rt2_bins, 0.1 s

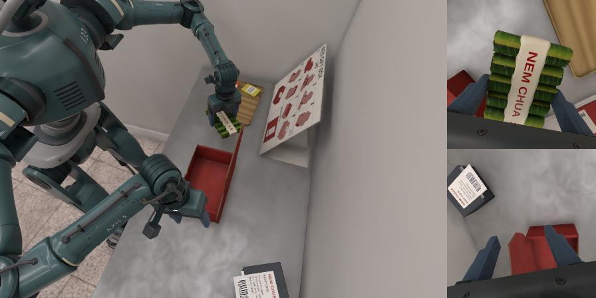R 485 -215 997, 25 1 -97, -97 -5 -25, 64. L 443 235 865, 0 0 -100, 72 70 0, 85. Base. Camera 595 -441 1658, -12 56 -82, 96 27 5

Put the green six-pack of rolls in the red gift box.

0 128 128 128 128 128 128 107 129 110 128 128 129 110 63 128 128 128
